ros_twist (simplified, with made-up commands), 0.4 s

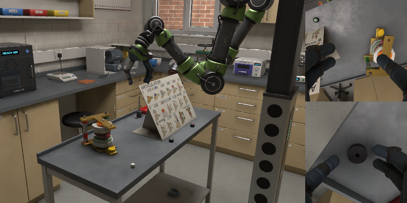R 628 -263 37, -1 1 -100, -71 71 2, 48, tips 0 -33 146, 12 32 147, -12 32 147. L 388 459 333, 0 0 -100, 40 91 0, 60, tips 0 39 145, 12 -38 146, -12 -38 147. Base. Camera -293 1391 590, 52 -80 -29, -83 -55 2

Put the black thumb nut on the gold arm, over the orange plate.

right_twist: {linear: {x: 0.000, y: 0.000, z: -0.030}, angular: {x: 0.00, y: 0.00, z: 0.00}}
right_gripper: {position: 0.033}
right_thumb: {thumb_x: 0.000, thumb_y: 0.014, thumb_z: 0.000}
right_index: {index_x: 0.000, index_y: -0.016, index_z: 0.000}
right_middle: {middle_x: 0.000, middle_y: -0.017, middle_z: 0.000}
left_twist: {linear: {x: 0.000, y: 0.000, z: 0.000}, angular: {x: 0.00, y: 0.00, z: 0.00}}
left_gripper: {position: 0.060}
left_thumb: {thumb_x: 0.000, thumb_y: 0.000, thumb_z: 0.000}
left_index: {index_x: 0.000, index_y: 0.000, index_z: 0.000}
left_middle: {middle_x: 0.000, middle_y: 0.000, middle_z: 0.000}
cmd_vel: {linear: {x: 0.000, y: 0.000}, angular: {z: 0.000}}
